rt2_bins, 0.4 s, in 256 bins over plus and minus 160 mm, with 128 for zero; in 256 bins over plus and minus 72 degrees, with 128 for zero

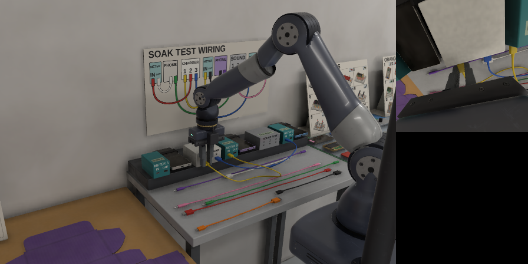R 537 167 67, 0 0 -100, -1 -100 0, 15. Base. Camera -379 798 591, 78 -51 -35, -54 -84 1

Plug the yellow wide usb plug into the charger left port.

0 140 128 128 128 128 128 242 128 128 128
